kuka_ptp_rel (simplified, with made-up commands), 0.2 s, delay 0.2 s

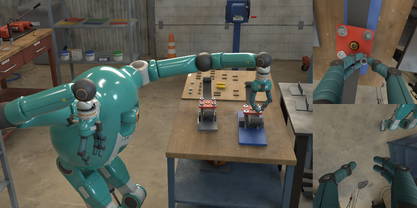R joints 115 136 -63 122 121 -108 -71, 267 -459 233, 0 0 -100, 0 100 0, 40, tips 0 -29 145, 12 28 146, -12 28 146. L joints 114 57 -68 46 -91 101 36, 666 330 128, 0 1 -100, 93 36 0, 7, tips 0 13 145, 12 -10 146, -12 -13 147. Torso joints 384. Base. Camera 916 -1311 886, -40 82 -41, 91 42 -4

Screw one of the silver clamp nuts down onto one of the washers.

R: GRIP(40.8)
L: PTP_REL {A1 0.13, A2 -0.34, A3 -0.04, A4 -0.59, A5 0.12, A6 0.29, A7 -22.34}
L: GRIP(0.0)
